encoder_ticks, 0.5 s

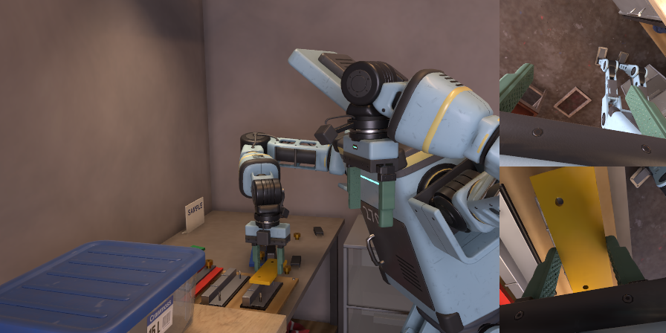R joints 119 36 -106 125 -91 77 -149, 370 -124 85, 0 0 -100, -85 53 0, 54. L joints 169 73 -108 119 -56 115 -129, 311 368 366, 0 1 -100, 0 -100 -1, 110. Torso joints 454. Base. Camera 661 1129 589, -19 -97 -17, -98 20 -3
3396,2455,844,3472,1011,2926,348,54,3970,2881,819,3405,1412,3355,579,110,454,0,0,2048

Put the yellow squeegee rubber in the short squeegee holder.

3371,2415,832,3443,986,2908,351,44,3969,2882,818,3405,1412,3354,579,110,454,0,0,2048
